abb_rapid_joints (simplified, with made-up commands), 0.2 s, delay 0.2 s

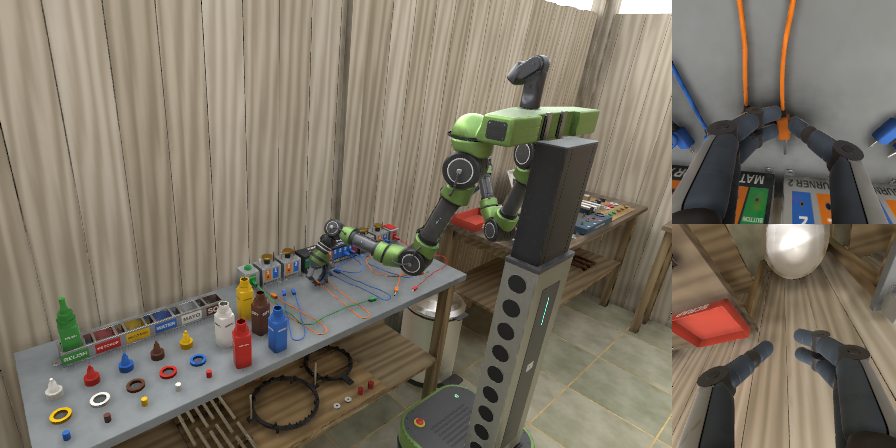R joints 25 12 131 -36 -104 -115, 483 -460 270, 43 -11 -90, 19 98 -3, 23, tips 0 -21 146, 12 19 147, -12 19 147. L joints 19 13 87 -33 -82 -109, 541 432 18, 8 -5 -100, 2 100 -5, 6, tips 0 12 144, 12 -11 146, -12 -11 146. Torso joints 698. Base. Camera -674 1376 902, 71 -60 -38, -63 -78 5
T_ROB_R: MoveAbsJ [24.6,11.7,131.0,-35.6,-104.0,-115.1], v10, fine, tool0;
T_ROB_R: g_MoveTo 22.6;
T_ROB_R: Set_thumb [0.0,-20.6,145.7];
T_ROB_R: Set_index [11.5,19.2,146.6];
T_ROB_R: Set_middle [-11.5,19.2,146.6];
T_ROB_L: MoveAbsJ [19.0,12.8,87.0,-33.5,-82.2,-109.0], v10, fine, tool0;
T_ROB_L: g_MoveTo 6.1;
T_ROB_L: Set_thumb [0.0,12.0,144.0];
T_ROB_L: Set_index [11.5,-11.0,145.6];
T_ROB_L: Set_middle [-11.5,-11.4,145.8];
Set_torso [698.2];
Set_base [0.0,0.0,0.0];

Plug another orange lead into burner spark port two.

T_ROB_R: g_MoveTo 22.9;
T_ROB_R: Set_thumb [0.0,-20.6,145.6];
T_ROB_R: Set_index [11.5,19.8,146.8];
T_ROB_R: Set_middle [-11.5,19.4,147.0];
T_ROB_L: MoveAbsJ [19.6,11.6,94.3,-32.9,-87.1,-112.8], v150, fine, tool0;
T_ROB_L: g_MoveTo 0.0;
T_ROB_L: Set_thumb [0.0,-5.0,136.0];
T_ROB_L: Set_index [11.5,2.0,139.6];
T_ROB_L: Set_middle [-11.5,2.6,139.8];
Set_base [-0.1,0.1,0.0];
